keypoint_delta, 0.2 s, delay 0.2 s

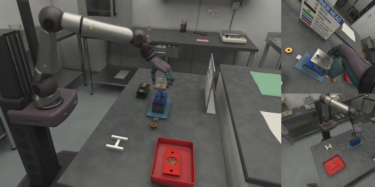R 105 420 857, -1 100 0, 98 1 -20, 50, tips 16 14 124, 21 79 125, 4 79 125, -12 78 122, -27 83 109. Base. Camera 573, 1 49 87, 100 -1 0

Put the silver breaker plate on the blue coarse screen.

R500510500515500498486500504t501540488i499477495m500486497r500494499l500501500 B500500500
